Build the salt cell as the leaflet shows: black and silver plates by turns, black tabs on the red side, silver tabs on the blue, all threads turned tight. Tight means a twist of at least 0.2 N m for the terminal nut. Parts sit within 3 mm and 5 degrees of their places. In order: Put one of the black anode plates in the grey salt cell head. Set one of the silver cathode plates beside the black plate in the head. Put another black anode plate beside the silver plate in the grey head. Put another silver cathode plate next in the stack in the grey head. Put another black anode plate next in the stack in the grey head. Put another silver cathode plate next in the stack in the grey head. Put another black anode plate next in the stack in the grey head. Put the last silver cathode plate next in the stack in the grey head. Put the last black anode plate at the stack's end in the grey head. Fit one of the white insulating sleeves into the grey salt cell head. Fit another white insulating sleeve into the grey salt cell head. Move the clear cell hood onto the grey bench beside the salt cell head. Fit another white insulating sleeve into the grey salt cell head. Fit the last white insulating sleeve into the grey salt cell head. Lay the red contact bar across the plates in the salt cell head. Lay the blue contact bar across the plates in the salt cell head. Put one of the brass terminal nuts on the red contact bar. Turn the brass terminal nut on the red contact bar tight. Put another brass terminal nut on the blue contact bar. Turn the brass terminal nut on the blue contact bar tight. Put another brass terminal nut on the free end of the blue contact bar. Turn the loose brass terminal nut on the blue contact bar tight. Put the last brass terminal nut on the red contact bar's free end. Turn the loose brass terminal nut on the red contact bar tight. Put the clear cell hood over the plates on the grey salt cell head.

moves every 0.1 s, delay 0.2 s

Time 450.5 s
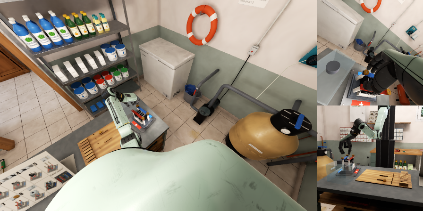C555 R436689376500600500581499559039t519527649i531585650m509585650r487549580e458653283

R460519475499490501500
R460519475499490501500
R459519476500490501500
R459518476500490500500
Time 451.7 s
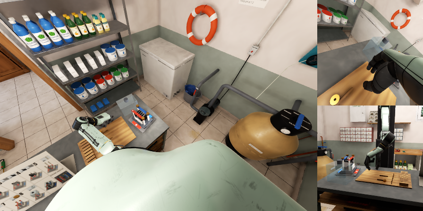C555 R382714344501600500546500589039t519527649i531586650m509585650r487549580e442653267

R470512483500493501500
R475511485500494501500
R486506492500496501500
R496502497
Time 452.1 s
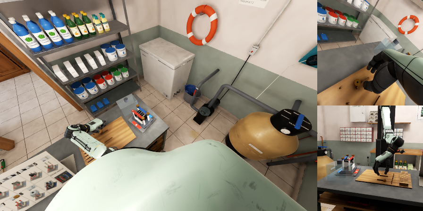C555 R369720336501600500536500593039t519527649i531586650m509585650r487549580e436650265

hold
hold
hold
hold
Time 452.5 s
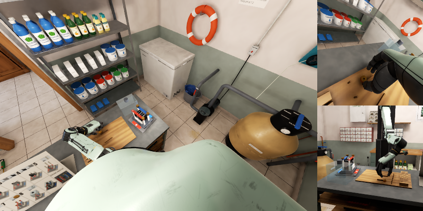C555 R365722334500600500533500594039t519527649i531586650m509585650r487549580e434649264

R500503501500508500500
R500507501500515500500
R499512501500512500500
R500518500500506499500
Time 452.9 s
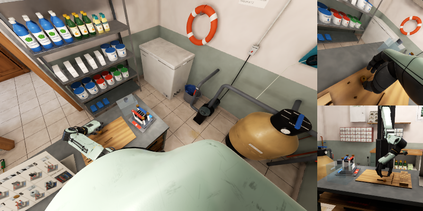C555 R365723334500600500541500591039t519527649i531586650m509585650r487549580e430646266

R500519500
R500516500500501500500
R501510499
hold
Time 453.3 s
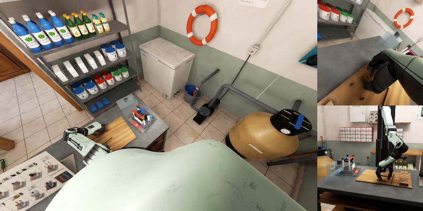C555 R365730334501600500549499587039t519527649i531586650m509585650r487549580e424639269

R500500500
Rt500503500m500498500
Rt500506500i500496500m500495500
Rm500495500
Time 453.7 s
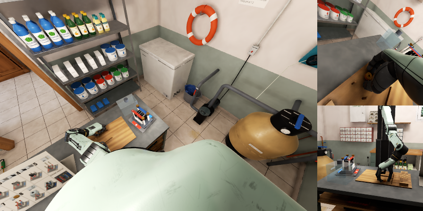C555 R365732334500600500549500587039t519527649i531586650m509585650r487549580e423639270

Rt500505500m500495500
Rt500504500i500496500m500495500
Rm500495500
Rt500504500i500496500m500494500
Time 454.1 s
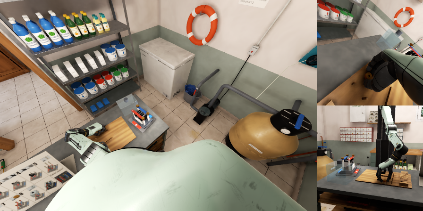C555 R365732334500600500549500587027t519534649i531581650m508578650r487549580e424639270

Rt500504500i500496500m500494500
Rt500504500m500494500
Rt500499500i500496500m500500499
Ri500496501
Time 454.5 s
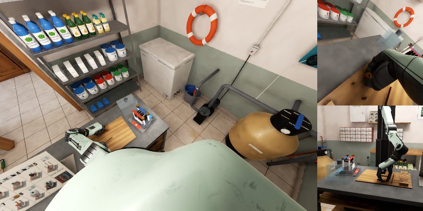C555 R365732334500600500549499587020t519536649i531577650m509574651r487549580e424639270

hold
Ri500495500
Rt500502500i500498499
Rt501506499i500497499m499498500r500500499
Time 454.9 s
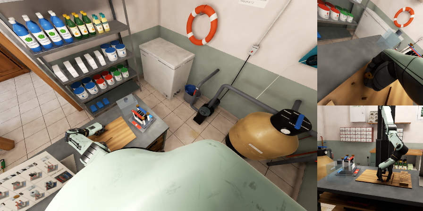C555 R365732334500600500549500587020t519534649i531573651m509574650r487549580e424639270

Rt501508498m499497499r500500496
Ri499497499
Ri499496499m500496499r500500496
Rt500505499r500500497
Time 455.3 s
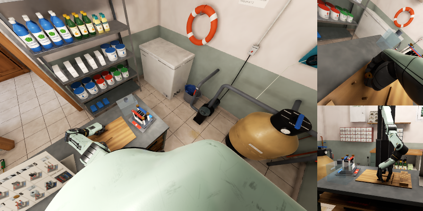C555 R365732334500600500549500587017t520537648i531572650m508574650r487549577e424639269

Rr500500497
Rr500501497
R500498500
R500491500500497500500
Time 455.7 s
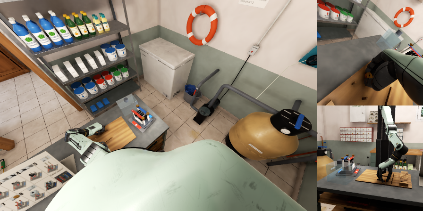C555 R365732334500600500549499587017t519537649i531571650m508573650r487549573e424639270

R501483500500494500500
R505481502500491500500t501506499r500501499
R508482504500488501500t501507498m500497498r500501498
R511484506499487501500t501508498m500496498
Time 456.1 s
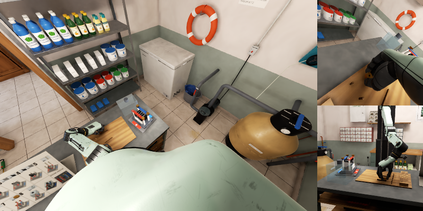C555 R366727334500600500543499590017t519536649i531571650m508573650r487550572e428644267

R516486508500485500500i499496499r500501498
R520488511500482500500r500501498
R522489511500481500500
R522488512501482500500
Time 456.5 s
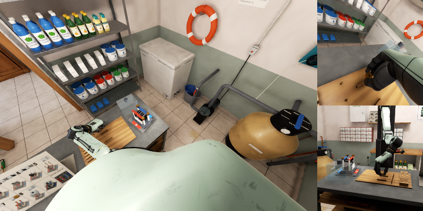C555 R373720338500600499519501598016t519537648i531571650m508573650r487551569e445656263

R522489511501482500500
R522489511500482500500
R522489511500482500500
R522489512500482500500
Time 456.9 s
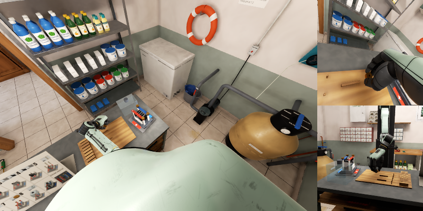C555 R382714343500600500490500600016t519537649i531571650m508573650r487552568e458662260

R522489511500482500500
R521489511500482500500
R522490511500482500500
R522489512500482500500
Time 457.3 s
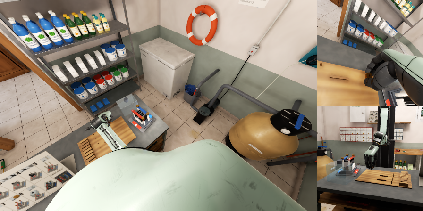C555 R392709348500600500463500593016t519537649i531571650m508573650r487552568e466664260

R522489512500482500500
R522488512500482500500
R522488511500482500500
R521488511499482500500
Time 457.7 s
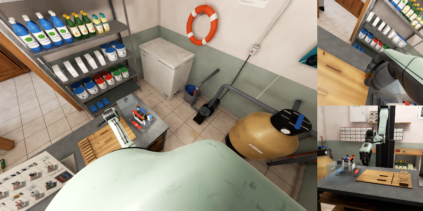C555 R402704353500600501438500579016t519537648i531571650m508573650r487552568e471665262

R521489511499482500500
R522489512500481500500
R522489512500481500500
R522489511499482499500
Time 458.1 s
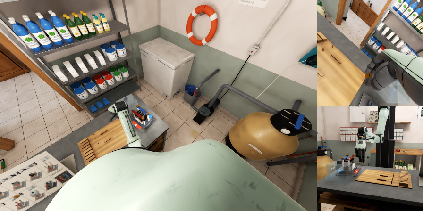C555 R411699358500600501419499558016t519537648i531571650m508573650r487552568e474663269

R522488512500482499500
R522489512500482500500
R522489511499482500500
R522488511499482499500
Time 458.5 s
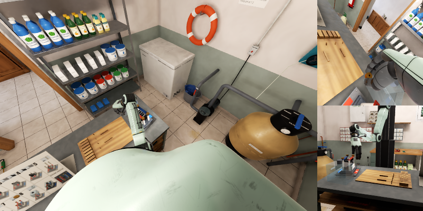C555 R421694363500600501405499533016t519537648i531571650m508573650r487552568e476660278

R522488512499482499500
R521489512499482500500
R521489512500482500500
R521492511500483499500
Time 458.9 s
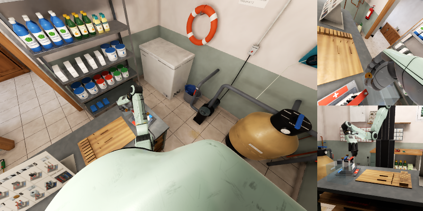C555 R431689368500600500400500505016t519537648i531571650m508573650r487552568e478653290

R518505509499488499500
R512516506499494500500
R506512503500497500500
R502503501
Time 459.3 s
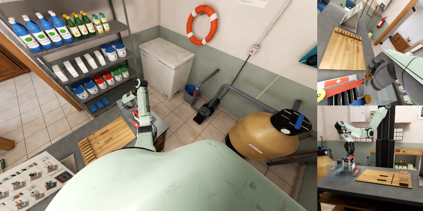C555 R438690372500600500401500486016t519537648i531571650m508573650r487552568e479649297

Rt500507499i500497499r500500499
Rt500505499m500497499r500500501
R499501499r500499501
R500505499i499498499r500499502
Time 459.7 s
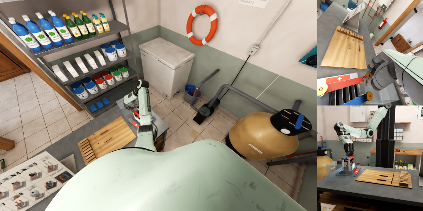C555 R439692372500600500401500485016t519536649i531571650m508573650r487552568e480648298

R500509499
R500508500
R499504500
R500501500
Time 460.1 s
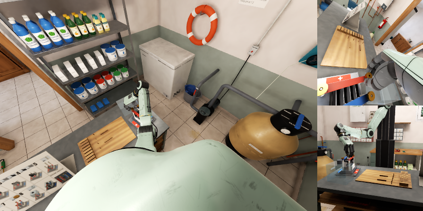C555 R439695372500600500401500485017t519536649i531571650m508573650r487551570e480649298

R501501499
hold
R501501501
R500503501
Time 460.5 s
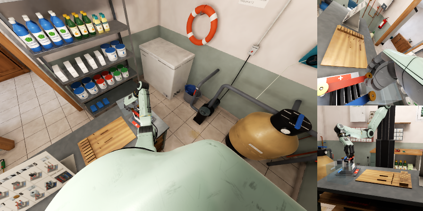C555 R439696372500600500401500485017t519536649i531571650m508573650r487551570e480649297

R499504500
hold
hold
hold
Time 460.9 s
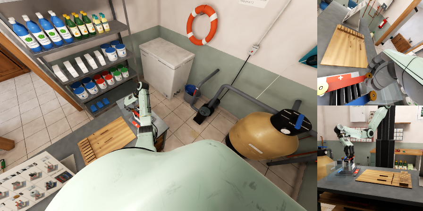C555 R439697372500600500401500485017t519536649i531571650m509573650r487551570e480649298

R500502499t502512497i499495499m499494498r500500501
R501503500
R501503500t500504499i500498499m500498499
Rt500499500i500501500m501501500r500500499
R500501500t500498500r500500499
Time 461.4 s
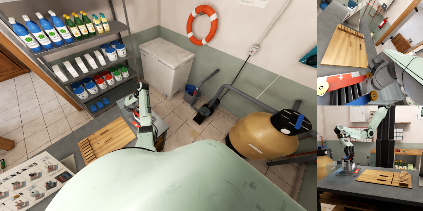C555 R439698372500600500401500485016t519537649i531571650m508573650r487551571e480649297

Rt500498500i500501500m500501500
Rt500498500i500501500m500501500
R499501500t500497500i500504500m500503500
Rt500497500i500504500m500505500
Rt500498500i500505500r500499502
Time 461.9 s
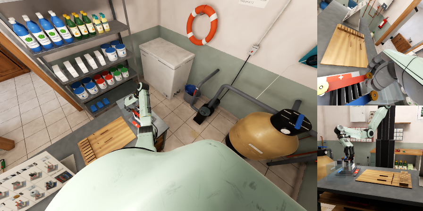C555 R439698372500600500401500485022t519534649i531574650m509576650r487551570e480649297

Rt501500500m500502500r500498506
Rr500499507
Rt501503500i500497500m500498500r500499508
R500500500500502500500t500506500i500494500m500495500
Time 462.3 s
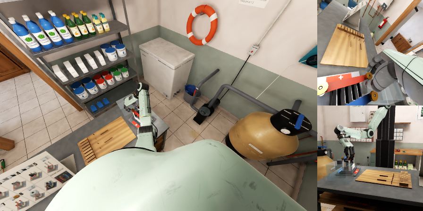C555 R439698372500600500401500485028t519532649i531579650m509579650r487549575e480649297

R500500500500504500500i500494500m500495500
R500500500500505500500t500502500i500496500m500495500
R500500499500505500500t500503499i500498499m499499499
R500500499500504500500t501510497i499496498m499497498r500500497
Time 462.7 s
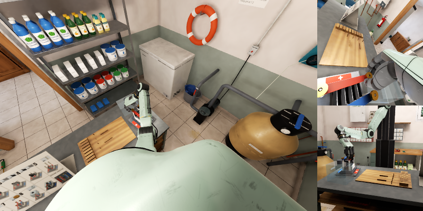C555 R439698372500600500401500489019t519536649i531573650m509575650r487548580e480649297

R500500500500507500500t502516495i499494497m499495497r500500496
R500500500500521500500t502516495i499494498m500494497
R499499500500535500500t502520493i498491497m500493497r500500496
R499499499501539500500t503523492i498489496m500492497
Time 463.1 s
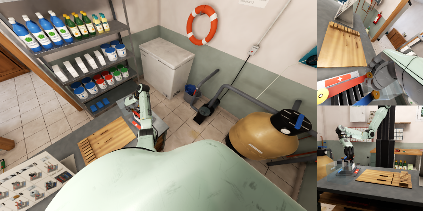C555 R439699372500600499400500508014t519539648i531572649m508572648r487548576e481653291

R498499500501538500500t503526490i498487495m500490496r500500497
R498499500501537500500t504525491r500501497
R499499500501535500500i497489496r500501497
R499499500501534500500t505524492m499491497r500501497
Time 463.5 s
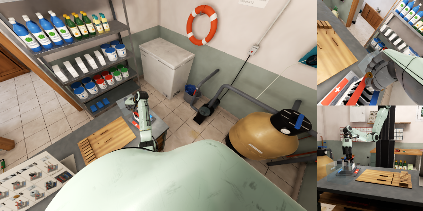C555 R439699372500600499421500561013t518539648i531570649m508572648r487549573e481661276

R499499500501533499500t505522493i497490497m499492497r500501497
R499499501500533499500t505521493i498490497
R499499501500532500500t504519494i499490497m500493497r500501498
R499499501501532500500t504517494i499491497m500494497r500502499
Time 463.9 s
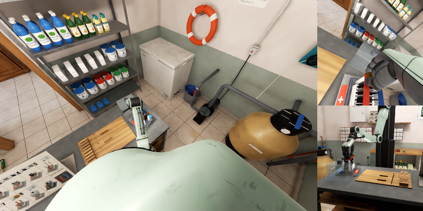C555 R439699372500600499462501592013t518539648i530571649m507572649r487550569e479664268

R499500501501532499500t503516495
R499499501500532499500i498493497m500495498
R500499501500533499500i498492497
R500499501500534499500t504516495
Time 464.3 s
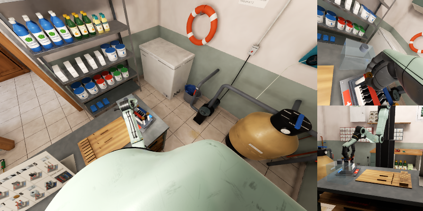C555 R439699372499600500510500600014t518539648i531571649m508573648r487552568e475664266

R500499500500535499500t504518494i498491497m500494497
R500499500500537499500
R500499501500539499500m500493497
R500499501499540499500t504519494i498490497
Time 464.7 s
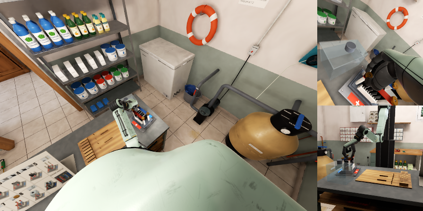C555 R439699372500600500560500580014t519539648i531572649m508573648r487552568e467660273

R500499500499540500500t504520493
R500499500499539500500i498489496
R501499500499528499500
Rt503519494
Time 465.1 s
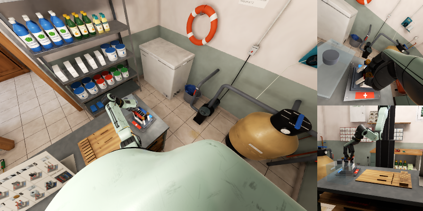C555 R439699372499600501595500532013t519540648i531572650m508573648r487552568e457651286

R501498499499502500500
hold
R501499500t503517495i498491497m500494498
R501499500500498500500t501508498i499496499m500497499
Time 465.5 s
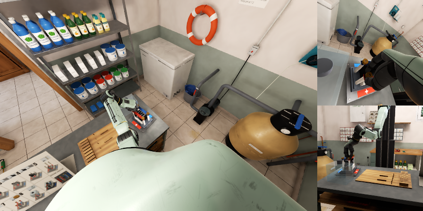C555 R439699372500600500598500522013t519539648i531571649m508572648r487552568e456649289

R501499499500496500500t500500499i500501500m500501500
R500499499500496500500t500500499
R500499500500495500500t500500499i500501500m500501500
R500500500500484500500t500499500m500501500
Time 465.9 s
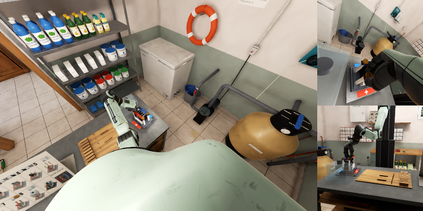C555 R439698372500600500597500526017t519537648i532573650m508574649r487552568e456649288

R500500500500469500500t500499500i500502500m500502500
R500500499500461500500t500497501i500503500m500504500
R501500499500460500500t500498500
R501500500501460501500m500501500
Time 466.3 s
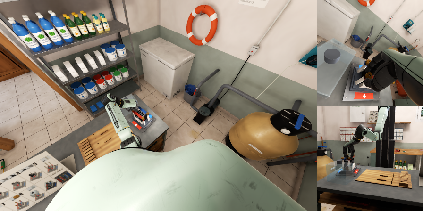C555 R439698372501600499579500562021t519536648i532575650m508576649r487552568e462657279

R500500500501462501500i500502500r500499502
R500501500501464500500t500499500m500500501r500498506
R500501500500465501500t500499501i499502500m500501501r500497508
R500500500500466501500i499502500r500498508
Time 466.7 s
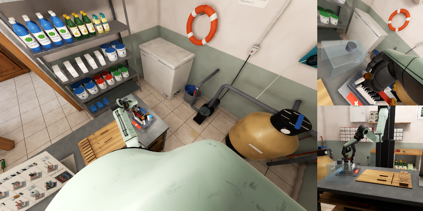C555 R439698372501600500538500593024t519534648i532577650m508577649r487551569e470662270

R500500500500467501500m500501500r500499506
R500500500500468501500
R500500500500468501500
R500500500500468501500r500500501
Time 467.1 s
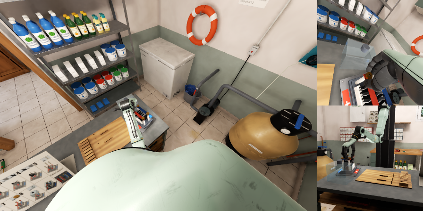C555 R439698372501600500487501599026t519533649i531579650m508579650r487549578e476664266

R500500500500468501500
R500500500500468501500
R500500501499467501500
R500500501499465501500
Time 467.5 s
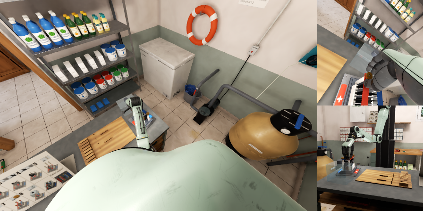C555 R439698372501600501436500577027t519533649i531579650m508579650r487549579e481663271

R500500500499464501500t500503500i500498500m500498500
R500500500499462500500t500506500i500496500m500495500
R500499500499461500500
R500499501499474501500t500501500i500496500m500495500
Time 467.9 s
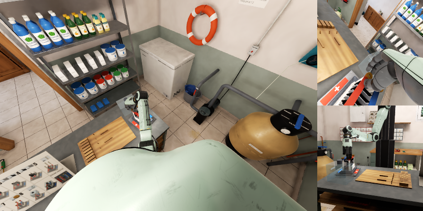C555 R439699372501600500408500539025t519535649i531578650m508578650r487549579e482660280

R500499501499493501500t500500499i500496500
R499500500499513500500t501510497i500498499m500498499
R499500499500529500500t502520494i499494498m500494497r500500496
R500499498500536500500t503528491i498491496m500490495
